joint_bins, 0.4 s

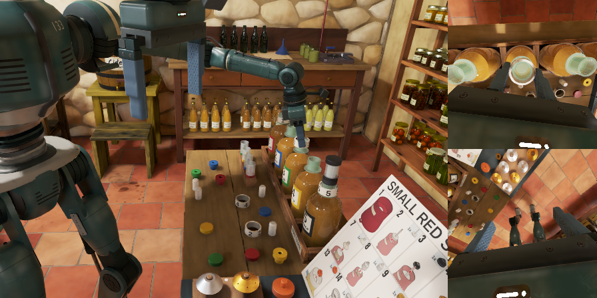R joints 117 13 -97 62 -66 102 -130, 526 -69 508, 0 0 -100, 0 -100 0, 110. L joints 62 62 -63 64 72 -72 21, 547 534 211, 24 10 -97, 34 -94 -1, 45. Torso joints 450. Base. Camera 813 -419 655, -44 77 -45, 86 51 3

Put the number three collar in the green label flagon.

128 128 128 128 128 128 128 255 123 126 128 124 128 134 127 101 128 128 128 128
